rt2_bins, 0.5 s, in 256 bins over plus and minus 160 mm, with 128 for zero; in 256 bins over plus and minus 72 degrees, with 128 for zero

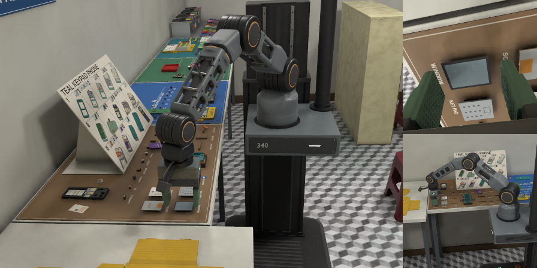R 561 -242 32, 0 0 -100, 4 -100 0, 62. Base. Camera 1371 -40 580, -90 -16 -41, -15 99 -6

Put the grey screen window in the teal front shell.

0 127 129 119 128 128 128 125 128 128 128
